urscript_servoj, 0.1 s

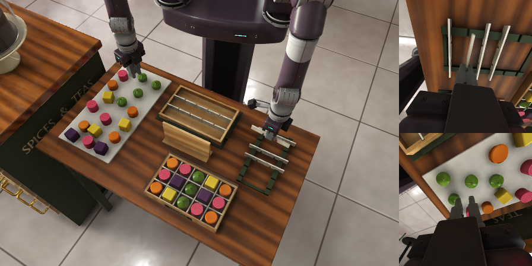R joints 29 10 56 114 -41 0 -49, 255 -296 112, 0 0 -100, 87 -49 0, 16. L joints 9 27 54 88 0 11 62, 382 237 68, 1 0 -100, 94 -34 1, 3. Torso joints 774. Base. Camera 952 122 939, -51 -12 -85, -24 97 0
servoj([0.5030, 0.1754, 0.9714, 1.9942, -0.7083, 0.0019, -0.8494]) # right
rq_move(211) # right
servoj([0.1485, 0.4683, 0.9403, 1.5326, -0.0047, 0.1876, 1.0793]) # left
rq_move(246) # left
set_torso([0.774])
set_base([0.000, 0.000, 0.0000])

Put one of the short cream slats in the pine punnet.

servoj([0.5028, 0.1769, 0.9693, 1.9948, -0.7082, 0.0013, -0.8493]) # right
servoj([0.0561, 0.4418, 0.9485, 1.5681, 0.0019, 0.1800, 1.0080]) # left
rq_move(254) # left
